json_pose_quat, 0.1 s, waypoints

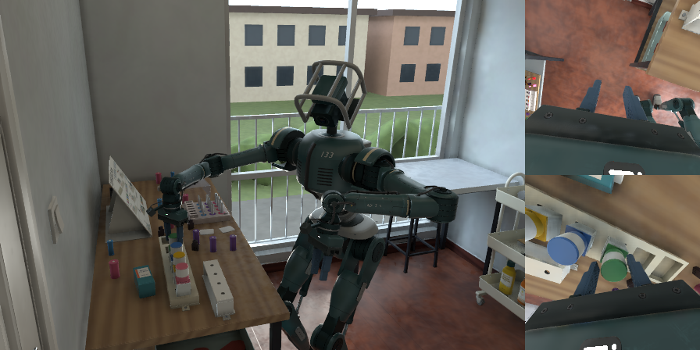R 572 -267 117, 0 0 -100, 23 -97 0, 50. L 445 324 197, 26 5 -97, -32 -94 -13, 40. Base. Camera 1285 1023 853, -63 -71 -32, -75 66 1
{"right": {"position": [0.572, -0.267, 0.117], "rotation": [0.002, -0.994, -0.113, 0.000], "gripper": 0.050}, "left": {"position": [0.445, 0.324, 0.197], "rotation": [0.046, -0.977, 0.167, -0.123], "gripper": 0.040}, "base": [0.000, 0.000, 0.000]}

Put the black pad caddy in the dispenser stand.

{"right": {"position": [0.569, -0.270, 0.138], "rotation": [-0.001, -0.993, -0.117, -0.003]}, "left": {"position": [0.446, 0.324, 0.197], "rotation": [0.046, -0.977, 0.169, -0.123]}}
